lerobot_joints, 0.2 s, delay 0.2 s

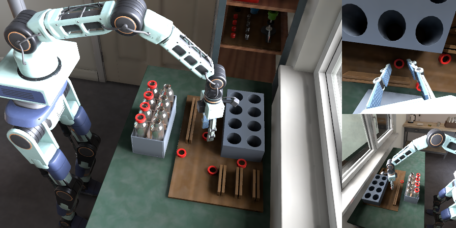R joints 0 67 8 68 -11 45 -14, 643 53 53, 0 0 -100, 43 -90 0, 54. Torso joints 452. Base. Camera 669 -811 1101, -13 65 -75, 98 21 1
{"j1.pos": -0.3, "j2.pos": 67.1, "j3.pos": 8.2, "j4.pos": 68.4, "j5.pos": -10.6, "j6.pos": 45.2, "j7.pos": -14.3, "grip.pos": 39, "t1.pos": 451.6, "forward.pos": 0.0, "left.pos": 0.0, "turn_left.pos": 0.0}

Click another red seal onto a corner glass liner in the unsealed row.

{"j1.pos": -0.4, "j2.pos": 69.2, "j3.pos": 8.0, "j4.pos": 67.5, "j5.pos": -10.7, "j6.pos": 43.9, "j7.pos": -14.3, "grip.pos": 39, "t1.pos": 451.7, "forward.pos": -0.1, "left.pos": -0.2, "turn_left.pos": 0.0}
